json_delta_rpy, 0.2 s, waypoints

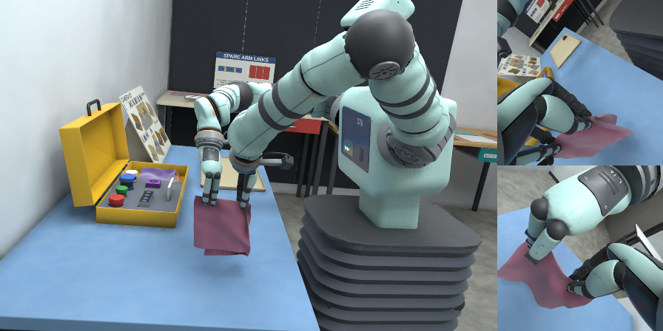R 461 127 158, 0 0 -100, 5 100 0, 0, tips 13 31 105, 18 42 106, 3 42 105. L 387 129 159, 0 0 -100, 5 100 0, 0, tips 9 -31 105, 16 -41 105, 3 -42 105. Base. Camera 521 972 488, -15 -95 -28, -99 13 11

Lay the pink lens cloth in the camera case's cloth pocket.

{"right": {"position": {"x": 0.2, "y": 1.5, "z": -0.4}, "thumb": {"thumb_x": 1.2, "thumb_y": 17.5, "thumb_z": -6.6}, "index": {"index_x": -0.8, "index_y": -9.7, "index_z": -4.4}, "middle": {"middle_x": 0.8, "middle_y": -4.1, "middle_z": -2.4}}, "left": {"position": {"x": -0.1, "y": 1.6, "z": -0.3}, "thumb": {"thumb_x": 5.0, "thumb_y": -16.1, "thumb_z": -5.5}, "index": {"index_x": 0.1, "index_y": 10.2, "index_z": -4.6}, "middle": {"middle_x": 0.7, "middle_y": 5.1, "middle_z": -2.3}}, "base": {"forward": 0.0, "left": -5.9, "turn_left": 0.0}}
